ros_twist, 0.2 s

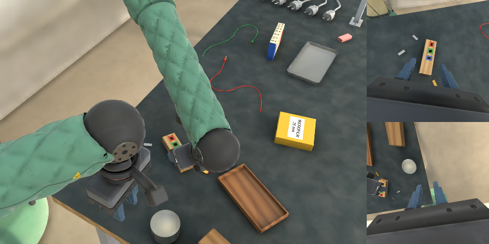R 892 -93 199, -3 0 -100, -6 -100 0, 28. L 888 165 63, -52 39 -76, 60 80 0, 59. Camera 1133 -367 811, -29 61 -74, 90 44 2

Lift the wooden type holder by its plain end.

right_twist: {linear: {x: 0.000, y: 0.000, z: 0.000}, angular: {x: 0.00, y: 0.00, z: 0.00}}
right_gripper: {position: 0.028}
left_twist: {linear: {x: -0.001, y: -0.001, z: -0.041}, angular: {x: 0.00, y: 0.00, z: 0.00}}
left_gripper: {position: 0.059}
